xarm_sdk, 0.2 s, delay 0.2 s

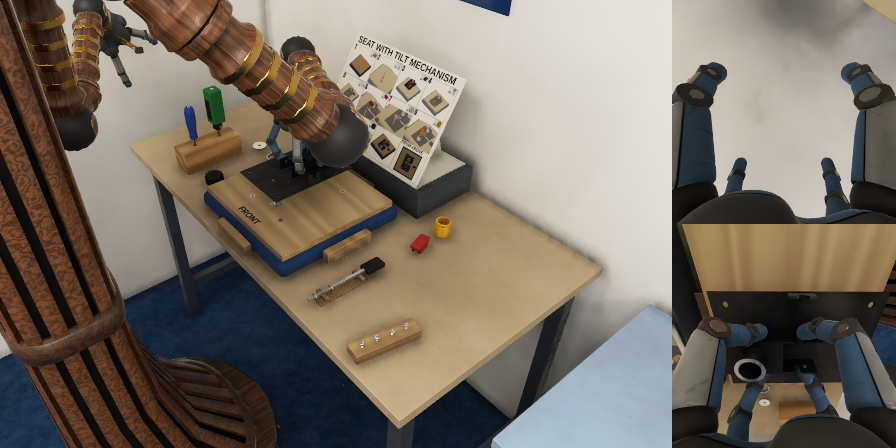R 546 61 963, -1 1 -100, -71 70 1, 74, tips 0 -45 178, 42 -3 177, -4 48 178, -48 4 178. L 362 774 1087, 35 66 -67, -17 -65 -74, 195, tips 0 110 179, 110 0 179, 0 -110 179, -110 0 179. Base. Camera -158 -1012 1772, 47 62 -62, 79 -61 -2
right.set_servo_cartesian([546.4, 61.1, 962.9, 179.2, -0.3, -134.4])
right.set_gripper_position(323)
right.move_thumb(0.0, -45.3, 177.8)
right.move_index(41.5, -3.3, 177.1)
right.move_middle(-4.1, 48.5, 178.0)
right.move_ring(-47.7, 4.4, 177.6)
left.set_servo_cartesian([362.1, 773.9, 1087.2, -132.2, -6.7, -22.1])
left.set_gripper_position(850)
left.move_thumb(0.0, 109.8, 178.8)
left.move_index(109.8, 0.0, 178.8)
left.move_middle(0.0, -109.8, 178.8)
left.move_ring(-109.8, 0.0, 178.8)
base.move(0.0, 0.0, 0.0)

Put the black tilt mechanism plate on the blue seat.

right.set_servo_cartesian([545.9, 60.2, 955.1, 179.1, -0.3, -134.4])
right.set_gripper_position(255)
right.move_thumb(0.0, -26.2, 170.3)
right.move_index(19.9, 14.9, 167.1)
right.move_middle(14.2, 23.3, 167.8)
right.move_ring(-25.7, -15.7, 168.6)
left.set_servo_cartesian([362.0, 773.6, 1087.4, -132.2, -6.7, -22.1])
base.move(0.1, 0.0, 0.0)
